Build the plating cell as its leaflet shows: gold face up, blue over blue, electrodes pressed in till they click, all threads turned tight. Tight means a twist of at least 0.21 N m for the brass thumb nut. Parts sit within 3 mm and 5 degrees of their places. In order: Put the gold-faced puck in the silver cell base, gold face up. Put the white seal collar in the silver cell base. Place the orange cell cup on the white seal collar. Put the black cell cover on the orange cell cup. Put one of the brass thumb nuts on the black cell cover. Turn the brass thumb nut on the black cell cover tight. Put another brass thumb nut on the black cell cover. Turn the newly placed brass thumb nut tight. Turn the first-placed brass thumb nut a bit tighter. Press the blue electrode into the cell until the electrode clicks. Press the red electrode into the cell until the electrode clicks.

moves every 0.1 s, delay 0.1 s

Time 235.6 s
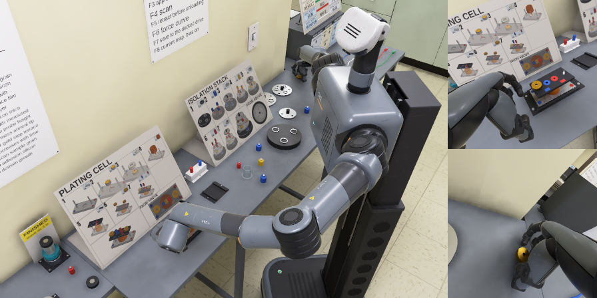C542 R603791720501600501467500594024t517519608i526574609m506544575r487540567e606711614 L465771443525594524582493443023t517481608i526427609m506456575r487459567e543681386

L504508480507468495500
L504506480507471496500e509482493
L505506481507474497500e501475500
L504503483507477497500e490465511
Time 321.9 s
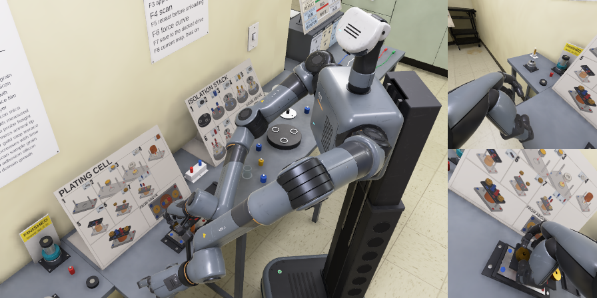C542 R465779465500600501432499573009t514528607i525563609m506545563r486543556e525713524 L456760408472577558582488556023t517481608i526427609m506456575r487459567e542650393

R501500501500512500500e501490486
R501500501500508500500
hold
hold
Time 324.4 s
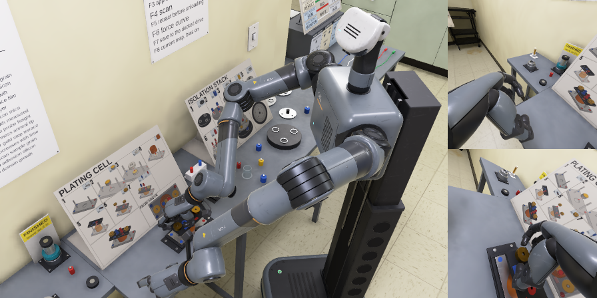C542 R464779465500600501400500492022t517520608i526573609m506544575r487541566e515705550 L456760408472577558582488556023t517481608i526427609m506456575r487459567e542650393

hold
Rt501503500i500497500
R500500501499501500500t501505500i500495500
Ri499495500
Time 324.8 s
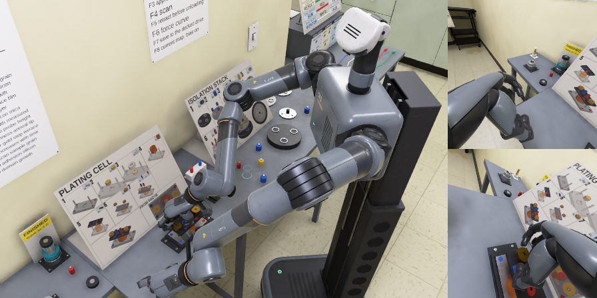C542 R464779465500600501400500493019t517522608i526570609m506544575r487541566e516705550 L456760408472577558582488556023t517481608i526427609m506456575r487459567e542650393

R500500500500501500500t500503500i500495500
Ri500495500
R500500500500501500500t500497500i500495500
Rt500498499i500499499
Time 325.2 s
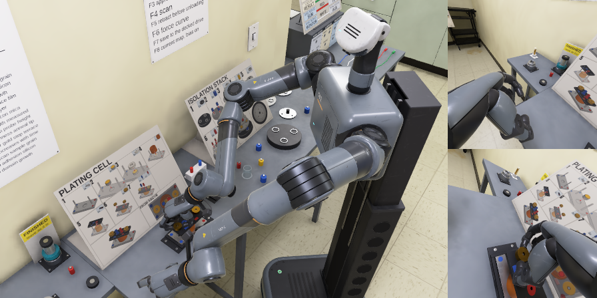C542 R464779465500600501400500494014t517524608i526565610m506544575r487541566e516705550 L456760408472577558582488556023t517481608i526427609m506456575r487459567e542650393

R500500500t501507497i500493496m500500499r500500499
Rt501515495i499487492m500500497r500500497
R501499500500501500500t502519493i499483490
R500499500500503500500t502517494i499484491m500500497r500500497
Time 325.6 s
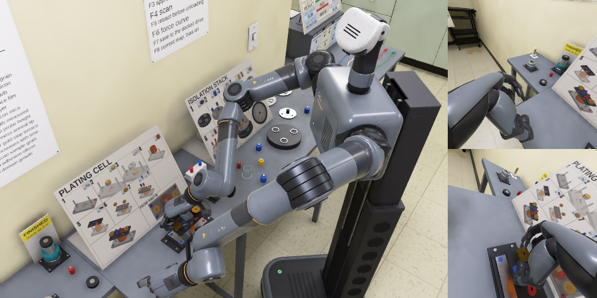C542 R464779465500600501400500495011t517526607i525563608m506544572r487541564e516705550 L456760408472577558582488556023t517481608i526427609m506456575r487459567e542650393

R500499501500506500500t502518494i498482491m500500497r500500497
R500499501500511500500t503518493m500500497
R500499501500516500500m500500497r500500497
R501500501500518500500t504518492m500500497
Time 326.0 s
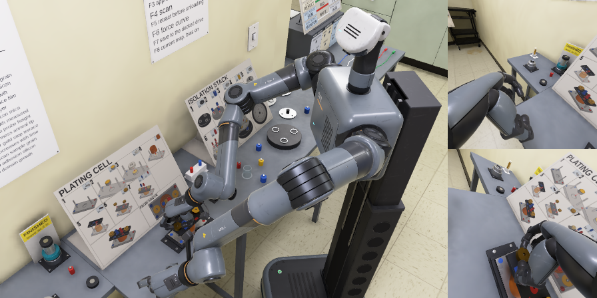C542 R464779465500600500401500511010t515527607i525563608m506544569r487541561e517707546 L456760408472577558582488556023t517481608i526427609m506456575r487459567e542650393

R501500501500517500500m500500497r500501497
R501500501500514500500
R501500501500511500500t507517492m500500497r500501498
hold
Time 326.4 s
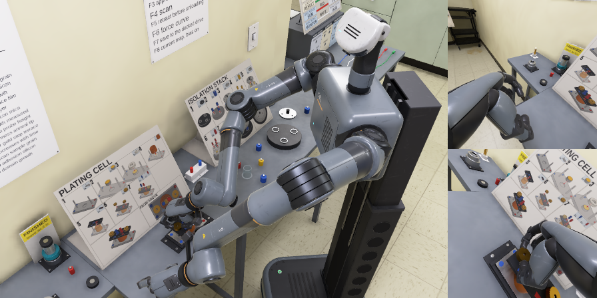C542 R464779465500600500406500533008t512528607i525562608m506544565r487542558e518709540 L456760408472577558582488556023t517481608i526427609m506456575r487459567e542650393

hold
R500500502500505500500t509517492m500501499r500501499e499497495
R500500502500510500500
R501500501500512500500
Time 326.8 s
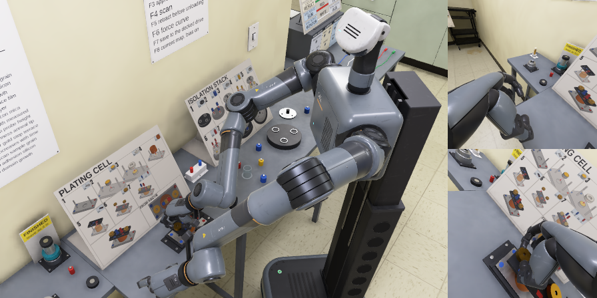C542 R464779465500600500408500539009t512528607i525562608m506545563r486543557e518709538 L456760408472577558582488556023t517481608i526427609m506456575r487459567e542650393

R501500501500512500500
hold
R501500501500503500500
Rt512517492
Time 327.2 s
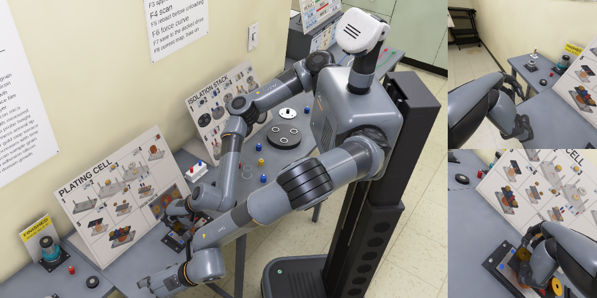C542 R464779465500600500413500548008t511529607i525562608m506545563r486543557e519709535 L456760408472577558582488556023t517481608i526427609m506456575r487459567e542650393

hold
R501500501500502500500
R501500501500506500500
R501500501500510500500
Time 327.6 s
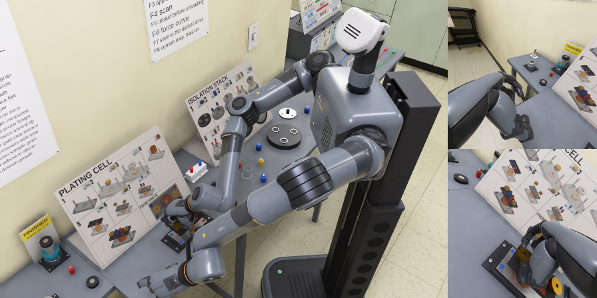C542 R464779465500600500414500551009t511529607i525562608m506545563r486543557e520710534 L456760408472577558582488556023t517481608i526427609m506456575r487459567e542650393

R501500501500512500500
R501500501500512500500
R501500501500508500500
Rt513517491
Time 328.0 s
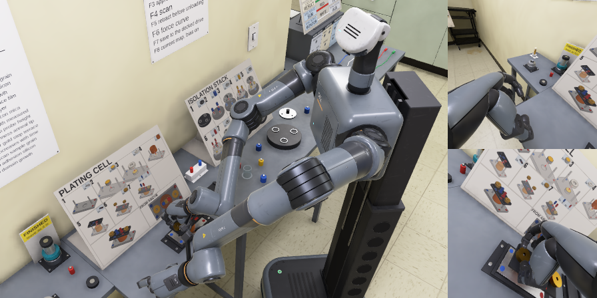C542 R464779465500600501422499563009t511529607i525563608m506545563r486543557e521710530 L456760408472577558582488556023t517481608i526427609m506456575r487459567e542650393

hold
hold
Rt507513495i499486493
Rt502504498i500495498 L500501498
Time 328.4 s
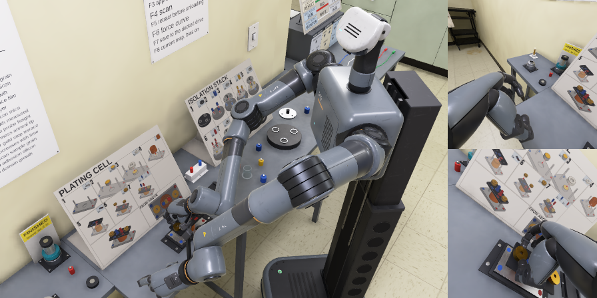C542 R465779466500600501423499564009t516529607i525562608m506545563r486543557e521711530 L456760408472577558582488556023t517481608i526427609m506456575r487459567e542650393

Rt499499500i500500501
Rt500499500i500501500
Rt500498500i500501499
Rt501497500i500502499
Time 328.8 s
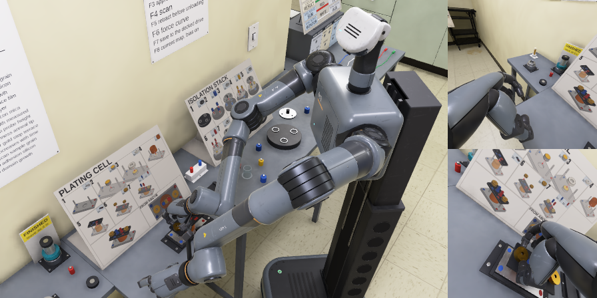C542 R465779466500600501423499564011t513527608i526565609m506545563r486543557e521711530 L457760408472577558582488556023t517481608i526427609m506456575r487459567e542650393

Rt502494500i501506500m500500502r500499502 L499501500
Rt504491500i501509500m500499506r500499505
Ri500506500m500498507r500498506
Rt502498500m500499507r500498506
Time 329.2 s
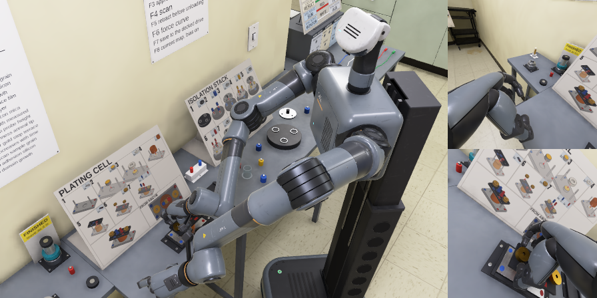C542 R464779465500600501423500564023t517518607i526573609m506543569r487541561e521710529 L456760408472577558582488556023t517481608i526427609m506456575r487459567e542650393

R500498501t500502500m500500506r500499505
R500490501t500502500
R500482500r500500502
R500480500
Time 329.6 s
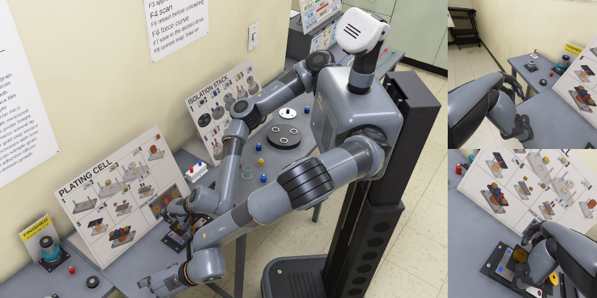C542 R464775465500600500423499564022t517520607i526573609m506543574r487540566e520709531 L456760408472577558582488556023t517481608i526427609m506456575r487459567e542650393

R500481500r500500501
R500488500
hold
hold
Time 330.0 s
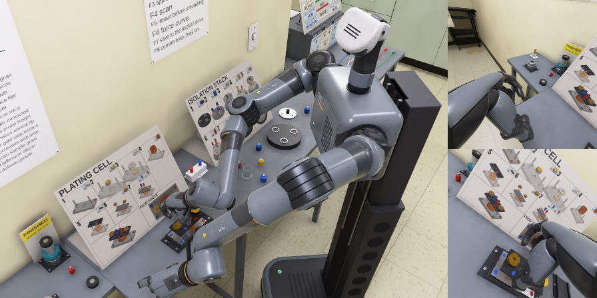C542 R464770465500600501423500564022t517520607i526573609m506543574r487540567e519708532 L456760408472577558582488556023t517481608i526427609m506456575r487459567e542650393

hold
Rt500500501i500501502
Rt500495508i500508510
Rt500484515i502520516
Rt500473513i502526512
Rt500475506i501519505
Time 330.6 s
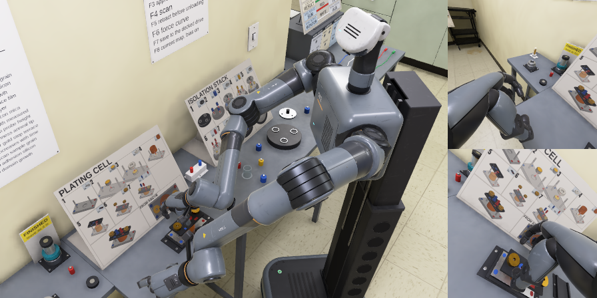C542 R464770465500600501423500564048t517504622i528593624m506543574r487540567e519708532 L456760408472577558582488556023t517481608i526427609m506456575r487459567e542650393

Ri501509500
Rt500493499i500505499
Rt500496499
hold
hold
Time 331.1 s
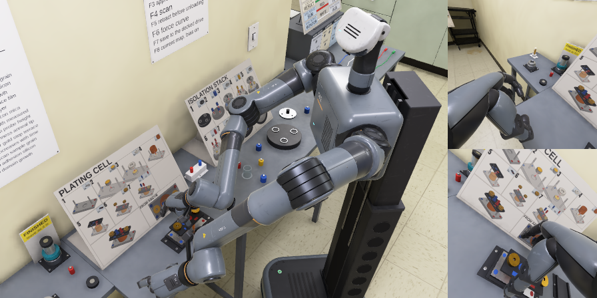C542 R464770465500600501423500564071t517487622i529605624m506543574r487540567e519708532 L456760408472577558582488556023t517481608i526427609m506456575r487459567e542650393

hold
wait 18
R501495503500499500500t500510502i500497501e496495505
R503489507500497500500t500516502i499492501
R505483517500494500500t500518502i499489501
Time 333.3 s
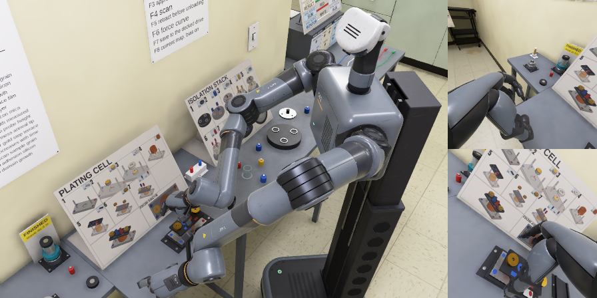C542 R465767466500600501421499562061t517495623i529601625m506543574r487540567e518706535 L456760408472577558582488556023t517481608i526427609m506456575r487459567e542650393

R508479527500491500500t500513500i499488500 L500499501
R509476534500487500500t500512500i499489500
R510476538500483499500t500514500i499488500e496488557
R509479536501482499500t500516500i499488500e500485555
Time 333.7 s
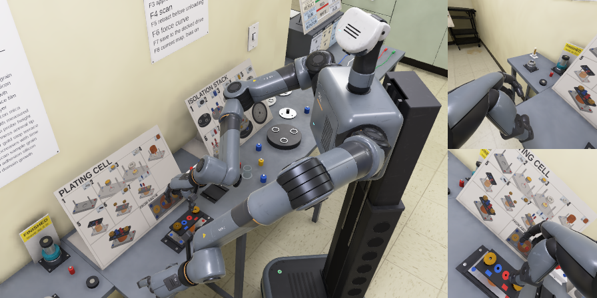C542 R469756482500600500409500542032t517515624i527584625m506543574r487540567e515703556 L456760408472577558582488556023t517481608i526427609m506456575r487459567e542650393

R507480532501482499500t500512500i499489500
R506482529500482499500t500508500i499488500
R505484526500482500500t500497500
R504486524500483500500t500505498i499491498m500500499r500500499
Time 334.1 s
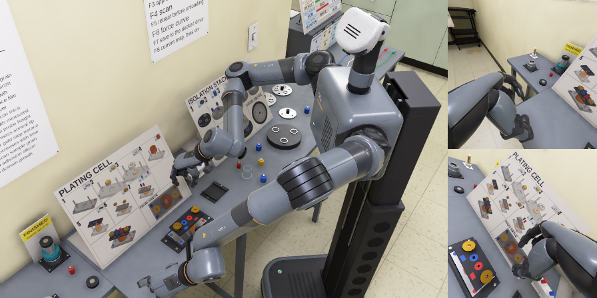C542 R471750493500600500402500519017t517524624i526572625m506543574r487540567e518697577 L456760408472577558582487556023t517481608i526427609m506456575r487459567e542650393

R504486523500483499500t500500499i500498500m500500501r500500501
R504488522500482499500t501505499i500495499m500501500r500500499e515482534
R504491522500482500500t502514497i499484496m500500498r500500498
R505496526500483500500t500498501i500501500m500500501r500500499
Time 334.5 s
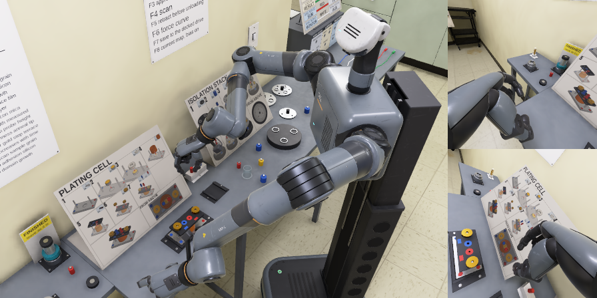C542 R473744503500600500400500492008t518529622i525563623m506544574r487540566e525690592 L456760408472577558582488556023t517481608i526427609m506456575r487459567e542650393

R506502532500484499500t500508498i499492498m500500499r500500499
R507512537500489500500t499493502i501508503m500500501r500500502
R508523542
R508528543m500500501
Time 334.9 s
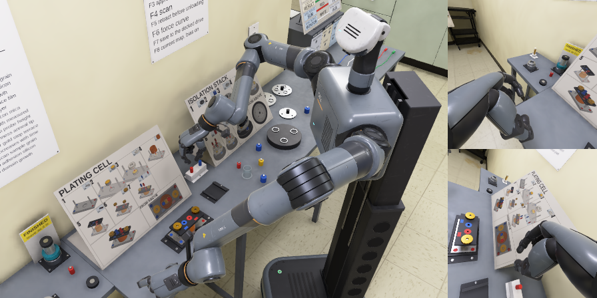C542 R476750519500600501403500476010t517528623i525565625m506544574r487540567e538687606 L456760408472577558582488556023t517481608i526427609m506456575r487459567e542650393

R507529542500503499500e528493521
R506530542500504499500
R506531540500504500500
R505531534500503500500
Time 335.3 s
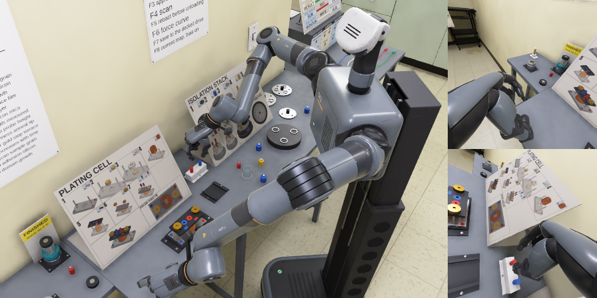C542 R479763537501600500402501481013t517526624i525567625m506544575r487540567e550685614 L456760408472577558582488556023t517481608i526427609m506456575r487459567e542650393

R504529527500502500500
R502522518500502500500
R501513510
R501506504
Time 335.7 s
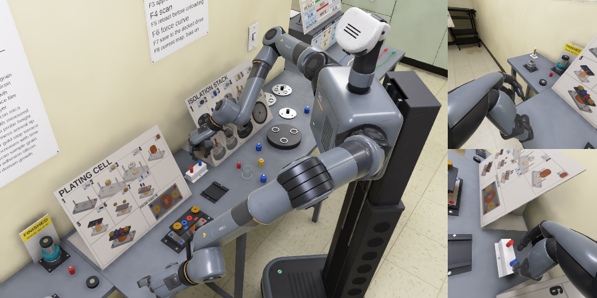C542 R481772546501600500401501483013t517526624i525567625m506544575r487540567e554687616 L456760408472577558582488556023t517481608i526427609m506456575r487459567e542650393

hold
hold
R500500500
R499501500
R498504502
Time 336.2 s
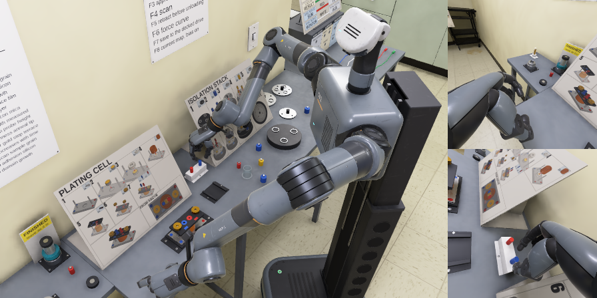C542 R481773546501600500401501483013t517526624i525567625m506544575r487540567e554687616 L456760408472577558582488556023t517481608i526427609m506456575r487459567e542650393

R497509503
R497515503
R498517502
R500512501
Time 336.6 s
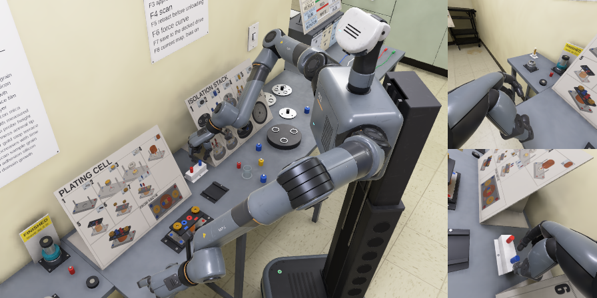C542 R480778547501600500401501483013t517526624i525567625m506544575r487540567e554691615 L456760408472577558582488556023t517481608i526427609m506456575r487459567e542650393

R500506500
hold
hold
hold
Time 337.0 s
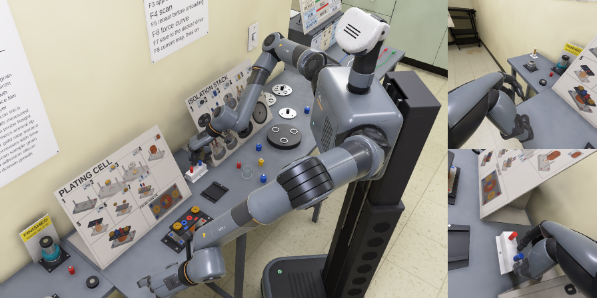C542 R479780547501600500401501483013t517526624i525567625m506544575r487540567e553692615 L456760408472577558582488556023t517481608i526427609m506456575r487459567e542650393

Rt500506500i499493500
R501500500
Ri499493499
Rt500505500i499493499
Rt500504500i500494500
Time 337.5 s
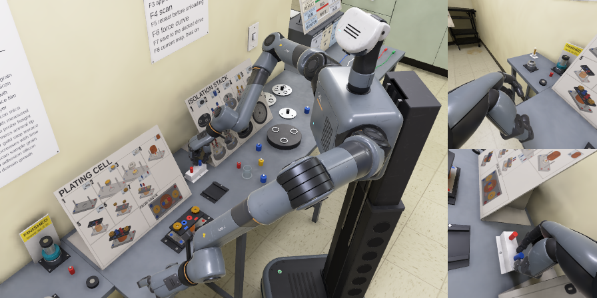C542 R480780547501600500401501483004t517531624i525559625m506544575r487540567e554692615 L456760408472577558582488556023t517481608i526427609m506456575r487459567e542650393

Rt500502500i500497500
Rt501505498i500495497m500500499r500500499
Rt501511496i499490495m500500497r500500497
Rt502516494i499486493
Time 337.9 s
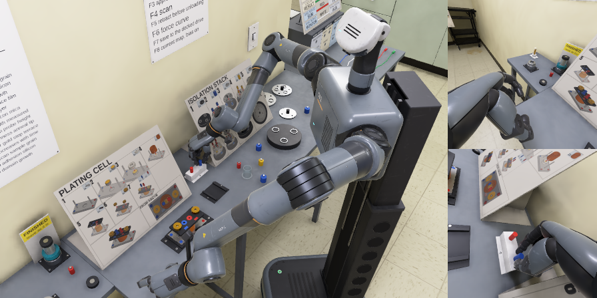C542 R480780547501600500401501483001t517533624i524557625m506544574r487540567e554692615 L456760408472577558582488556023t517481608i526427609m506456575r487459567e542650393

Rt502515495m500500497r500500497
Rm500500497r500500497
Rt504513496m500500497r500500497
Rm500500497r500500497
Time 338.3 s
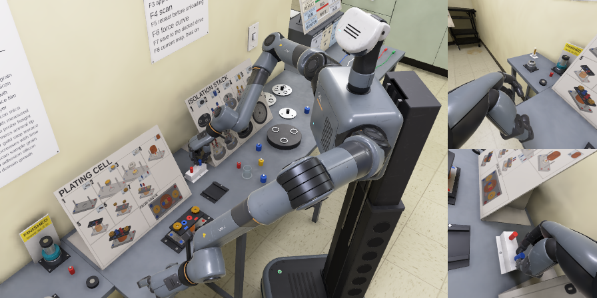C542 R480780547501600500401501483000t515534623i524556624m506544570r487540562e554692615 L456760408472577558582488556023t517481608i526427609m506456575r487459567e542650393

hold
Rt505514496m500500497r500500497
hold
hold
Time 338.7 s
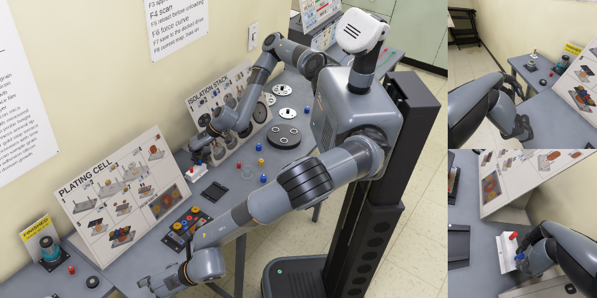C542 R480780547501600500401501483000t515534623i524556624m506544567r487540559e554692615 L456760408472577558582488556023t517481608i526427609m506456575r487459567e542650393

R501494500m500500497r500501498
R501486500
R500475500e501482503
R501467498m500501499r500502499e501478503
